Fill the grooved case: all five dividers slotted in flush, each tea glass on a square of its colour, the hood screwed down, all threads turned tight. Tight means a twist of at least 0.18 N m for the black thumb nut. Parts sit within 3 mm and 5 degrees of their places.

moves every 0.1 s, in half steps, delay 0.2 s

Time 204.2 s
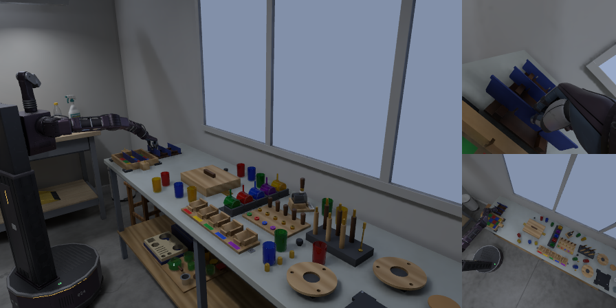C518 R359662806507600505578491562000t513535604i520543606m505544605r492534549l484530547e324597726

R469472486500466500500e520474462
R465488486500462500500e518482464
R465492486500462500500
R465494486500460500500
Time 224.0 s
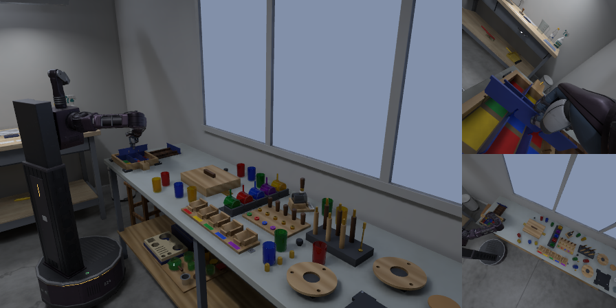C518 R334654777495600507440492580000t512533604i520542605m505543605r492534550l484530548e367591697

hold
hold
R498500502
hold
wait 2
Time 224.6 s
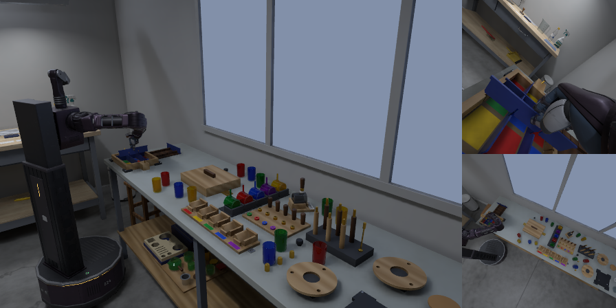C518 R334655777495600507440492580000t512533604i520542605m505543605r492534550l484530548e367591697

R498506502504502502500
R498512504506504503500
R498518504507504505500
R498518504507504505500
R498512504506502503500
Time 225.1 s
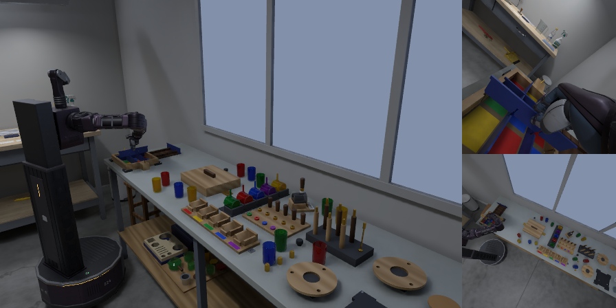C518 R334658778493599510442488581000t512533604i520542605m505543605r492534550l484530548e367593697

R498506502
hold
R498502500
hold
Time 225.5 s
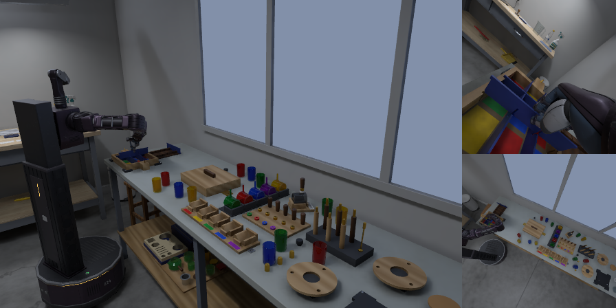C518 R334659778492599513443485581000t512533604i520542605m505543605r492534550l484530548e367594696

hold
hold
hold
hold
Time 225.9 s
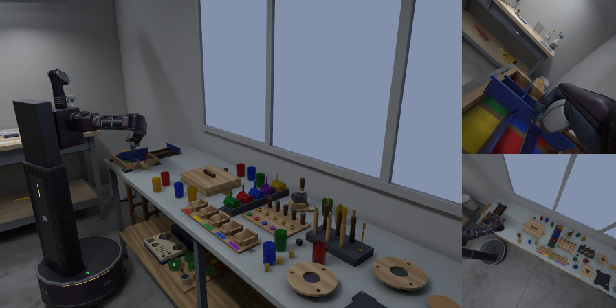C518 R334660778492599513443485581000t513533604i520542605m505543605r492534550l484530548e367594696

R498508502
R498514502
R498512500
hold
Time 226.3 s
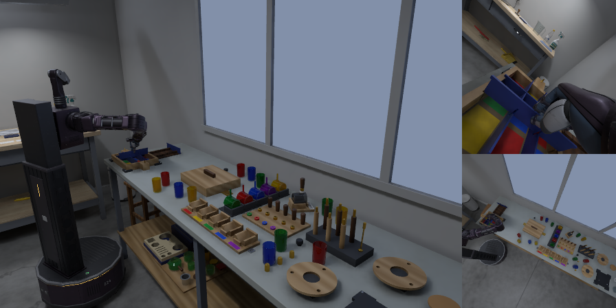C518 R334661779492599513443485581000t512533603i520542605m505543605r492534550l484530548e367595697

hold
hold
hold
hold
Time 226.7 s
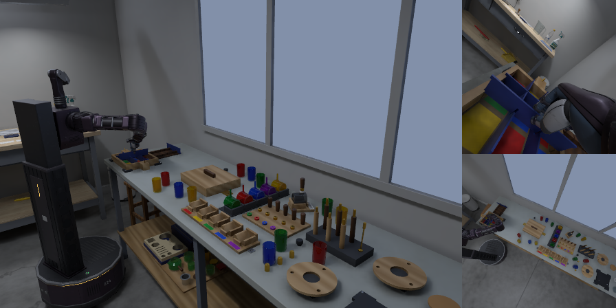C518 R334661778492599513443485581000t512534603i520542605m505543605r492534550l484530548e367595697

hold
R498508502
R496514500
R496520500500500498500e501500506
R496522500e501502508
R498522502e501504508
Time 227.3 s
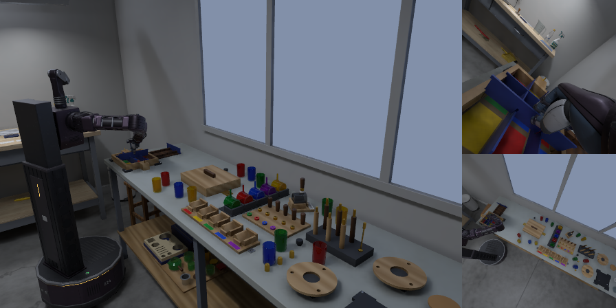C518 R333663778492599513443485581000t512534603i520542606m505543605r492534550l484530548e367595698

R498522500
R498518500
R498516502
R498512502
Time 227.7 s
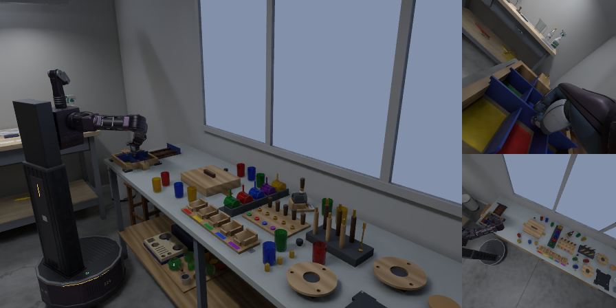C518 R333667778493599513443485581000t512534603i520542606m505543605r492534550l484530548e367596699

R498510500
hold
R498508500500500500500
hold
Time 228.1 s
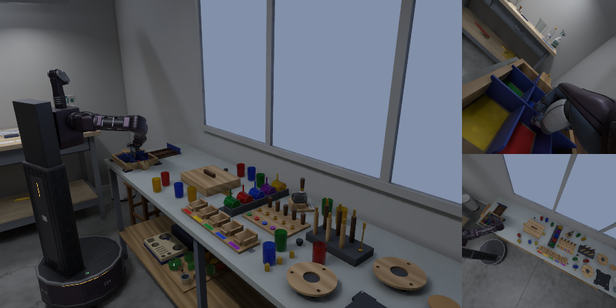C518 R333669778493599514443485581000t512534603i520542605m505543605r492534550l484530548e367597700

hold
Rt503520491i496489495m499490495l499500500
R498506502t500499500i500499500m500499500l500500501
Rt500498500i501502500m500502500l501500500
Rt501496500i502504500m502504500l501500500
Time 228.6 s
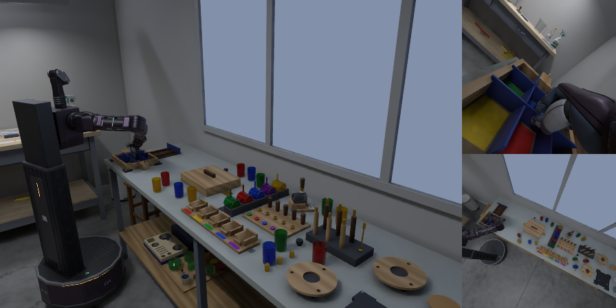C518 R333669778493599514443485581000t511533604i518543606m502543605r492534550l483530548e367597699

Rt501491500i501512499m501511499r500500501l500501500
Rt501490500i501515499m501511499r500500502l499502501
Rt500494500i500512498m501507500
Rt500499501i500504500l500501502
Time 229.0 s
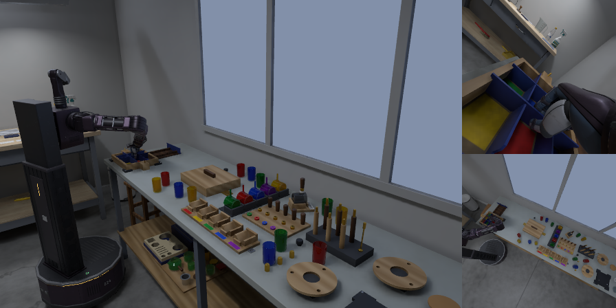C518 R334670778493599513443485581015t513524604i520551606m505553605r492534551l483531548e367597700

Rr500500502l500500501
Rl500500501
Rl500501501
R498490500r499500502
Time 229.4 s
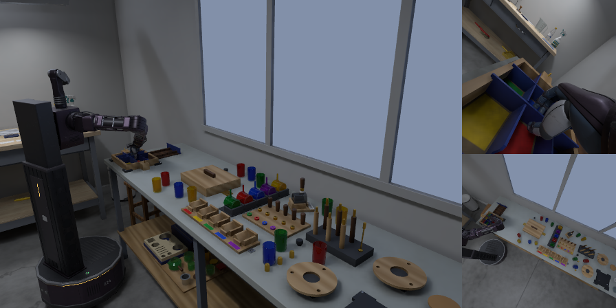C518 R333670778493599514443485581020t513523605i520556606m505555605r492534553l482532549e367597700

R498476500
R500454502
R503430506500504500500r500500501
R514424516500512500500
